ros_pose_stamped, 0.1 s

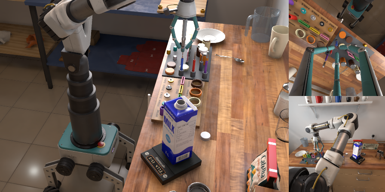R 489 -36 1054, 0 0 -100, -7 100 0, 21, tips 0 -17 199, 15 8 200, -15 8 200. Base. Camera 582 -1231 1770, -16 76 -63, 98 21 0
pose: {position: {x: 0.4893, y: -0.0365, z: 1.0543}, orientation: {x: -0.037, y: 0.999, z: -0.001, w: 0.000}}
gripper: {position: 0.0206}
thumb: {thumb_x: 0.0000, thumb_y: -0.0165, thumb_z: 0.1993}
index: {index_x: 0.0146, index_y: 0.0083, index_z: 0.1996}
middle: {middle_x: -0.0146, middle_y: 0.0083, middle_z: 0.1996}
base: {forward: 0.0000, left: 0.0000, turn_left: 0.000}

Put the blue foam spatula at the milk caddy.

pose: {position: {x: 0.4895, y: -0.0378, z: 1.0262}, orientation: {x: -0.036, y: 0.999, z: -0.001, w: 0.000}}
gripper: {position: 0.0212}
thumb: {thumb_x: 0.0000, thumb_y: -0.0161, thumb_z: 0.1996}
index: {index_x: 0.0149, index_y: 0.0084, index_z: 0.1997}
middle: {middle_x: -0.0149, middle_y: 0.0084, middle_z: 0.1997}
